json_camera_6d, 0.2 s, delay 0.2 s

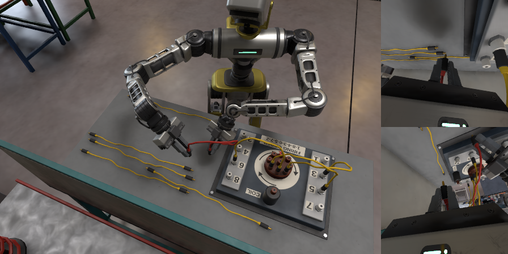R -12 87 878, 64 69 35, 50 -71 49, 15. L 90 98 1053, -39 82 43, 67 57 -48, 15. Base. Camera 1033, -5 -59 -80
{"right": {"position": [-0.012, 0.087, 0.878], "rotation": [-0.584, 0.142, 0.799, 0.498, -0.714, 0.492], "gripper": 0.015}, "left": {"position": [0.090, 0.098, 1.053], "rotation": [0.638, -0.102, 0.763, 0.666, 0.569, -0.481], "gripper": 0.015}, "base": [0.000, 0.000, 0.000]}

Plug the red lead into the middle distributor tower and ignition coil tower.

{"right": {"position": [0.080, 0.168, 0.869], "rotation": [-0.533, 0.284, 0.797, 0.393, -0.752, 0.530], "gripper": 0.000}, "left": {"position": [0.161, 0.054, 1.011], "rotation": [0.484, -0.244, 0.840, 0.839, 0.402, -0.366], "gripper": 0.000}, "base": [0.000, 0.000, 0.000]}
